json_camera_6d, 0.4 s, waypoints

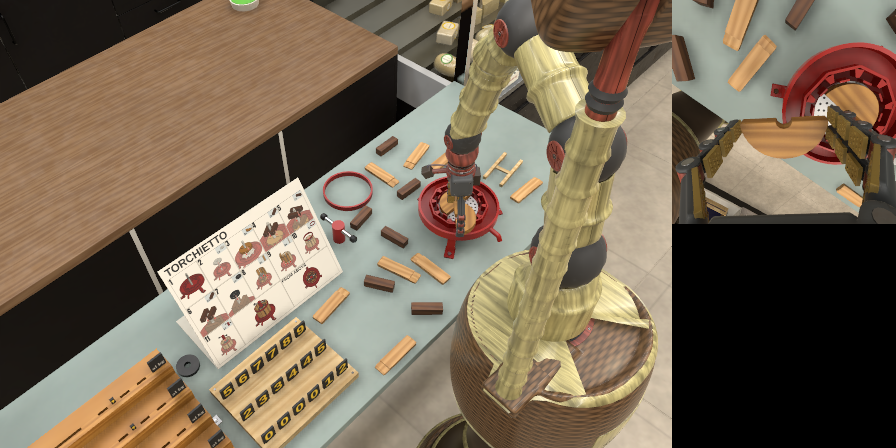R 317 -22 1654, 10 64 76, 4 -77 64, 106. Base. Camera 1415, -5 -65 -76
{"arm": {"position": [0.317, -0.022, 1.654], "rotation": [-0.994, 0.038, 0.105, 0.038, -0.767, 0.641], "gripper": 0.106}, "base": [0.000, 0.000, 0.000]}

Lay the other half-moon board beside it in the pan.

{"arm": {"position": [0.362, -0.055, 1.707], "rotation": [-0.804, -0.422, 0.420, 0.592, -0.636, 0.495], "gripper": 0.097}, "base": [0.000, 0.000, 0.000]}
